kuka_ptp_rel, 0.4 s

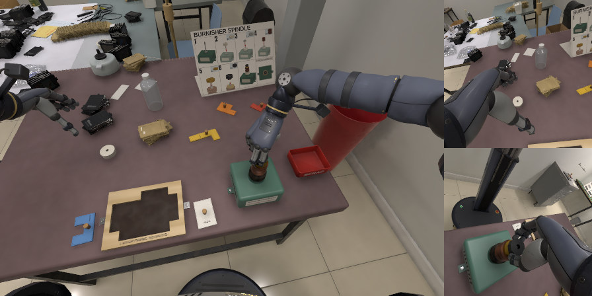R joints 87 30 -106 80 128 -79 -105, 475 -110 201, 0 1 -100, -83 56 0, 29, tips 15 24 124, 24 67 125, 6 69 125, -10 43 56, -22 42 51. L joints 87 90 -93 111 71 -44 63, 520 420 307, 18 -38 -91, -90 -43 0, 96, tips 15 12 123, 21 -106 124, 4 -106 125, -13 -107 122, -28 -104 102. Torso joints 794. Base. Head 2 53. Camera 124 2 712, 60 2 -80, 3 -100 0

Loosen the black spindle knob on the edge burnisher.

R: PTP_REL {A1 0.70, A2 -11.93, A3 -2.44, A4 -5.26, A5 -11.34, A6 -18.72, A7 -34.39}
R: GRIP(13.8)
L: PTP_REL {A1 -0.39, A2 0.01, A3 -0.38, A4 0.07, A5 -0.61, A6 0.68, A7 0.43}
SET_torso({t1 4.6})
